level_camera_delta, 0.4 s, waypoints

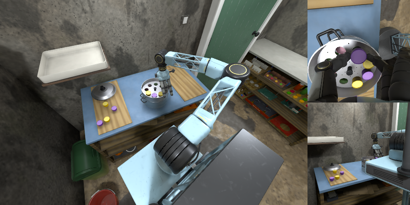R 86 752 739, 10 99 -11, 26 -13 -96, 42, tips 0 -35 176, 30 117 164, 0 31 178, -30 111 168. Camera 925, 0 80 61, 100 0 0

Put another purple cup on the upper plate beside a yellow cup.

R500515501500500500498i500501500r500500500
